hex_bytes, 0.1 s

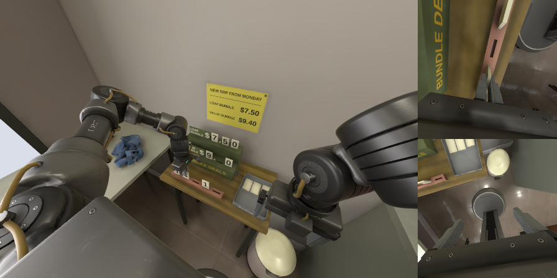R 174 368 119, 0 100 0, 87 0 -50, 110. L -123 612 442, 0 100 0, -46 0 -89, 5. Base. Camera 680, 0 65 76, 100 0 0

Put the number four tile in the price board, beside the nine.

80080080080080080000080B7FB78C800800800F1D800800800
